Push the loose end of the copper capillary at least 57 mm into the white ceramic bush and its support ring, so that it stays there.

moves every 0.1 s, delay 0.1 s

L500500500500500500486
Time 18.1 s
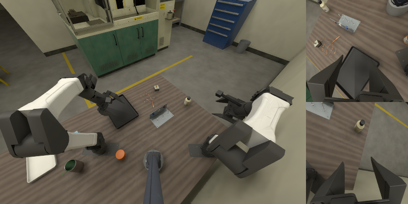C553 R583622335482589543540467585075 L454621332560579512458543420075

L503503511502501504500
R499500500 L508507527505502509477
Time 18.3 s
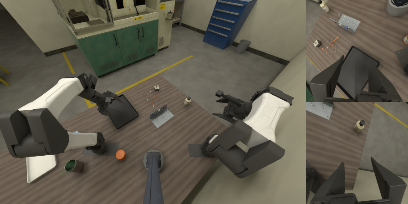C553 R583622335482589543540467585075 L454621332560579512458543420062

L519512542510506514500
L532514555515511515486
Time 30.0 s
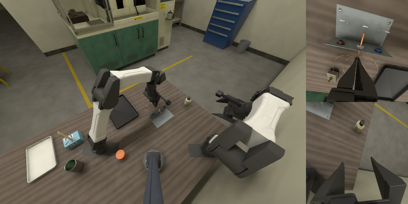C553 R583622335482589543540467586075 L507645352506600503425506434004

L506492496500499497500
L507493495
L509492493
L511492491500499497500
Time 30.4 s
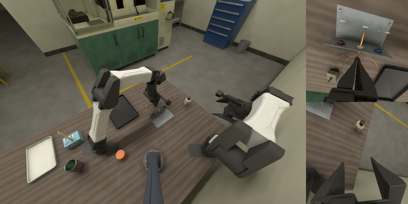C553 R583622335482589543540467586075 L507645352506600503426506433004

L511492489
L511492488
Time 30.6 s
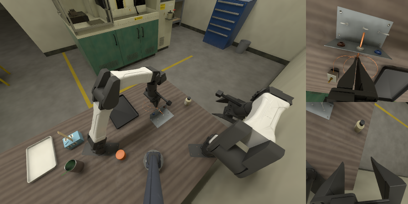C553 R583622335482589543540467586075 L508645351506600503426506433004

L511493488
L510493488
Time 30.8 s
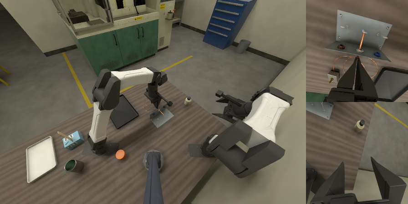C553 R583622335482589543540467586075 L509645350506600503426506434004

L509493489
L508492490500500496500
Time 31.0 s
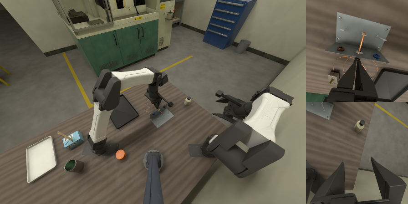C553 R583622335482589543540467586075 L510645348507600503426507433004

hold
hold
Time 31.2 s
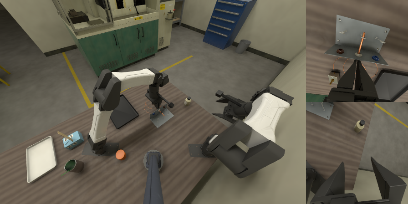C553 R583622335482589543540467586075 L510645348506600502426506434004

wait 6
L501498498498500497500
L499504500496501496500
L498506500495501496500
